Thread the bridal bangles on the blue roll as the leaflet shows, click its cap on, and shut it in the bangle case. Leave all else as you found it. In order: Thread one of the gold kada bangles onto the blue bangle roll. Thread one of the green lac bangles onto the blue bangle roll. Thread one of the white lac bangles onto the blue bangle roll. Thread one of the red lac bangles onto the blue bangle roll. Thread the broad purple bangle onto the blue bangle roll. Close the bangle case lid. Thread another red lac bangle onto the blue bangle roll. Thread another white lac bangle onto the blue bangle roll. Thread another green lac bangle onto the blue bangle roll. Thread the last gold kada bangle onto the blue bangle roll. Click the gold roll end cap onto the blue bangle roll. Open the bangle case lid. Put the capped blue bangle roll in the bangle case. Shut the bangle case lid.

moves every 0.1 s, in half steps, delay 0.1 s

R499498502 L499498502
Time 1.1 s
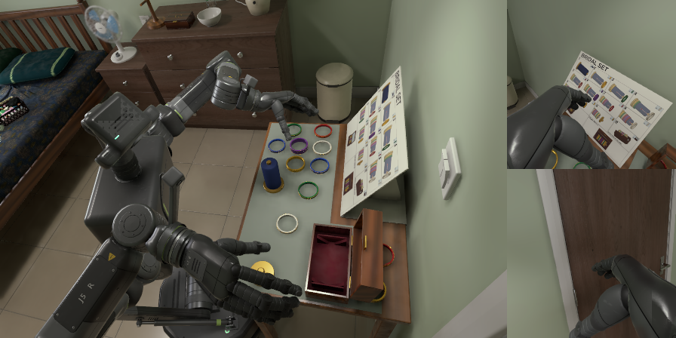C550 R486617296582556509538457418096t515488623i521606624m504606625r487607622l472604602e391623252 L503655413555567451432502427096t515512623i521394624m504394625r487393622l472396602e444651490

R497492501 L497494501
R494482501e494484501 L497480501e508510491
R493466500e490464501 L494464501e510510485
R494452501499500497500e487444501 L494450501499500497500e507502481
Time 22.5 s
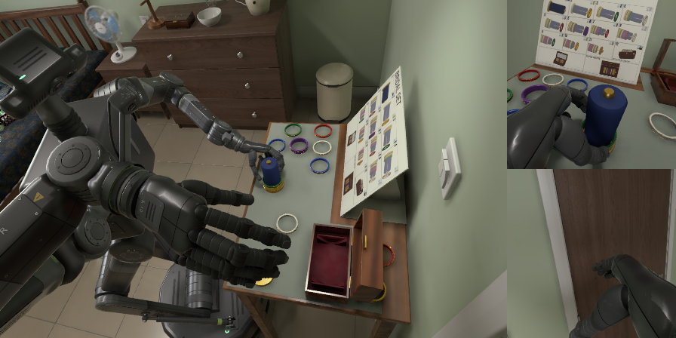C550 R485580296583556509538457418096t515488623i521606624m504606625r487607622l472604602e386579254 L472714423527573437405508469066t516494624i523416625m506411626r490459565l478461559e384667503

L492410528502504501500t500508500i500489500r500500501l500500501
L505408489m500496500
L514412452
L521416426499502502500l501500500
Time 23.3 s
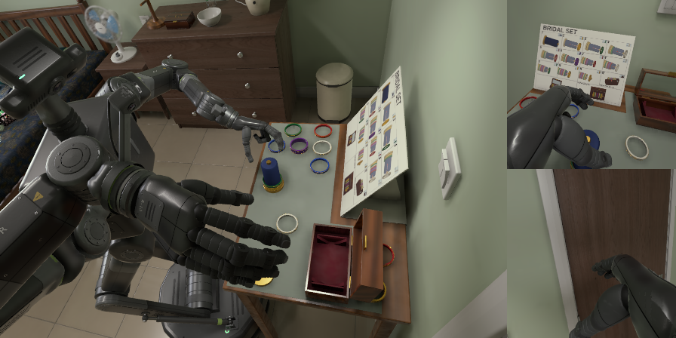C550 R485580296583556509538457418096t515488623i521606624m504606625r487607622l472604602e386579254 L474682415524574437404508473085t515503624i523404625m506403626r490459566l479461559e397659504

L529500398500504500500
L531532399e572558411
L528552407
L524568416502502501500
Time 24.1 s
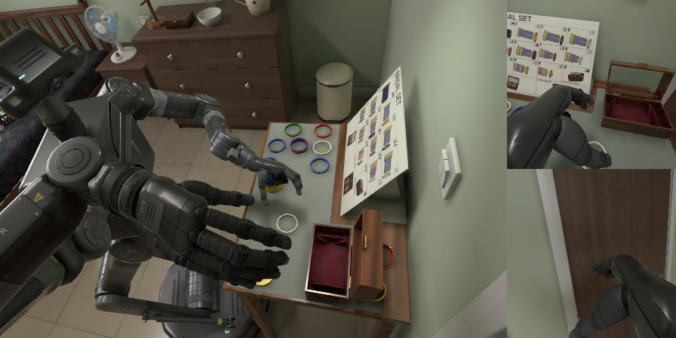C550 R485581296583556509538457418096t515488623i521606624m504606625r487607622l472604602e386579254 L484695379521575437403508477085t515503624i523404625m506403625r490459566l479461559e419681474

L502594497500502500500e472524492
L500572504
L500548504
L499524502
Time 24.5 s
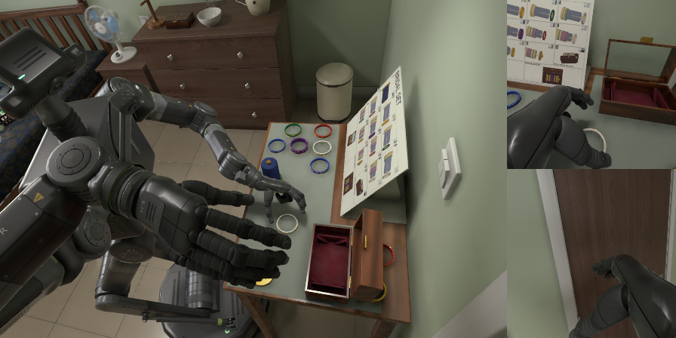C550 R485580296583556509538457418096t515488623i521606624m504606625r487607622l472604602e386579254 L485713377520575437403508478085t515503624i523404625m506403625r490459566l479461559e414686472

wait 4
L501500503
hold
L501500506
hold
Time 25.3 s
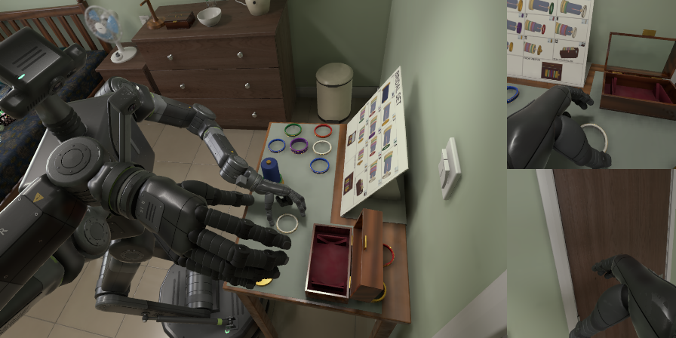C550 R485580296583556509538457418096t515488623i521606624m504606625r487607622l472604602e386579254 L485716377521575437403508478085t515503624i523404625m506403625r490459566l479461559e413687471

L501500503
hold
hold
L499508506
L496518510
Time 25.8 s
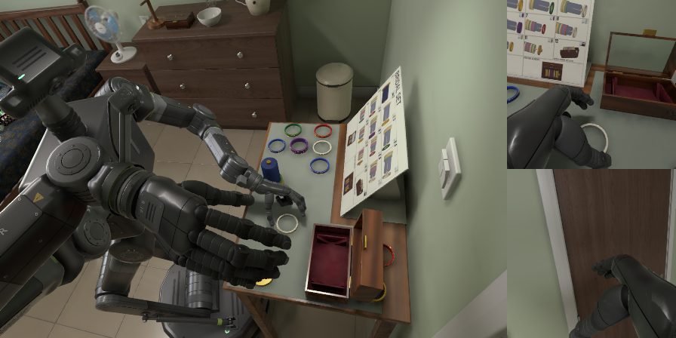C550 R485580296583556509538457418096t515488623i521606624m504606625r487607622l472604602e386579254 L485716377521575437403508478085t515503624i523404625m506403625r490459566l479461559e413687471

L495530511
L497536508
L498534503
L499524502
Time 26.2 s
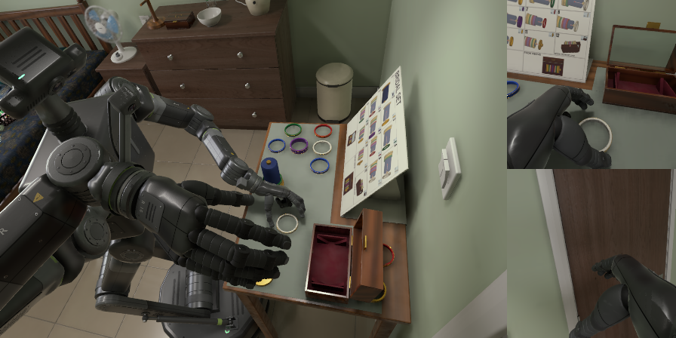C550 R485580296583556509538457418096t515488623i521606624m504606625r487607622l472604602e386579254 L484722378520575437403508478085t515503624i523404625m506403625r490459566l479461559e410689471

L501514503
L501506503
hold
Lt499499500
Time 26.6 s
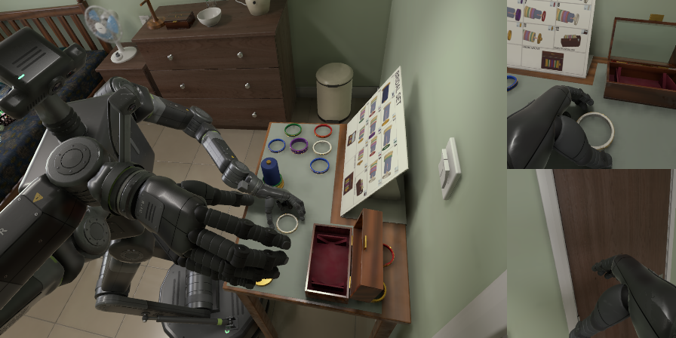C550 R485580296583556509538457418096t515488623i521606624m504606625r487607622l472604602e386579254 L484725378520575437403508478085t516503624i523404625m506403625r490459566l479461559e409690471

hold
Lt499494500i500505500m500506500
hold
Lt499493500i500505500m500506500
Lt498494500i500505500m500505500
Lt498497500i501500500m500501500
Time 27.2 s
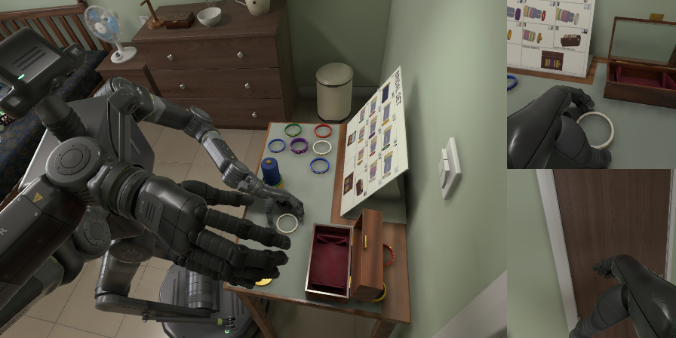C550 R485580296583556509538457418096t515488623i521606624m504606625r487607622l472604602e386579254 L484725378520575437403508478075t517499624i523409625m506409625r490459566l479461559e409690471

Lt499491500i500504500m500504500r500500499
Lt499480499i500509500m500509499r500500497l500500498
Lt500470497i499515500m500514498
L502498501t500477498i499510500r500500497l501500497
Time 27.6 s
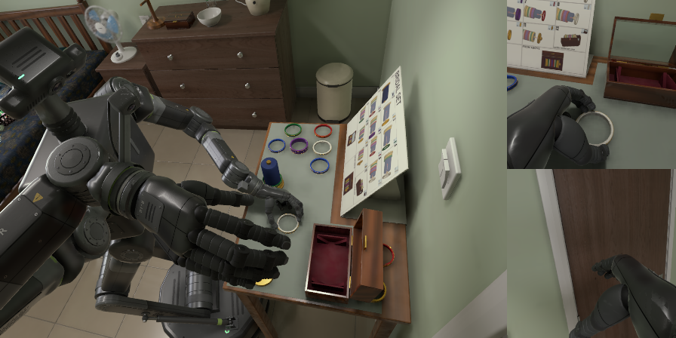C550 R485580296583556509538457418096t515488623i521606624m504606625r487607622l472604602e386579254 L484725378520575437403508478061t517490624i524417625m506412625r490459564l479461558e409690471

L502494501t499486499i500504500m500513499r500500497
L502486501t498497500i500496500m500510500l501499498e510492506
L502474501t498502500i501492500m500506500r500500497l500500498
L501454503r500499498l500499498
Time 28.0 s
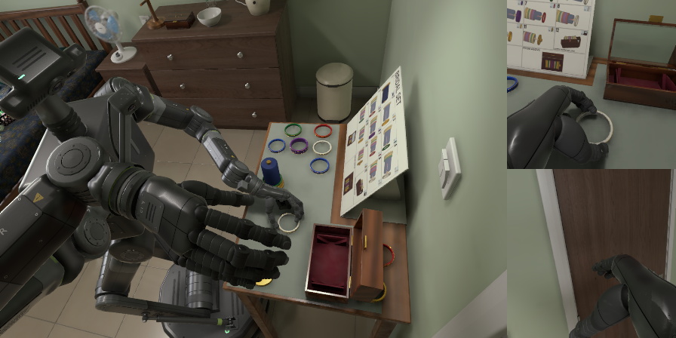C550 R485580296583556509538457418096t515488623i521606624m504606625r487607622l472604602e386579254 L484724378521575437403508478057t517489625i523423626m506411625r490460561l479460556e409689471

L501428503r500499501l500500501
L498408511r500500503l500500503
L495398523t500497500r500501504l500501503e527460531
L493400541500498500500e520454543
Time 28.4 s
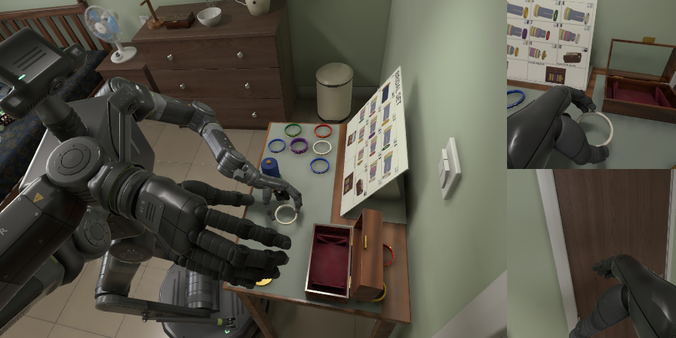C550 R485580296583556509538457418096t515488623i521606624m504606625r487607622l472604602e386579254 L484709379521575437403508478063t516493625i524416625m506413625r490459562l479460556e413686473

L489402555l500500501e512450552
L485410561499498502500e501452555
L485410566500496500500e497446557
L485414569
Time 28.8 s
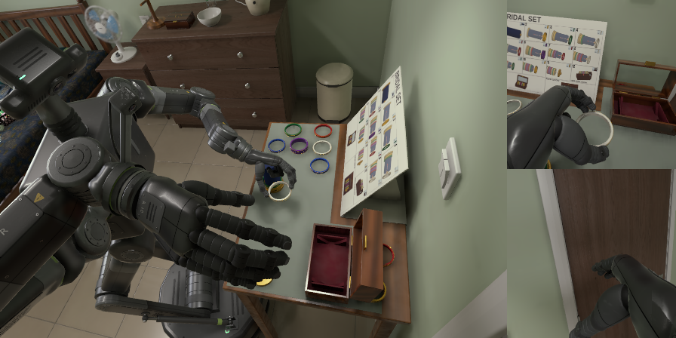C550 R485581296583556509538457418096t515488623i521606624m504606625r487607622l472604602e386579254 L481691389522575437403508476063t516493625i524416625m506413625r490460564l479460558e415677483

L484418575500496500500
L484426582
L482432585499496502500
L482466581
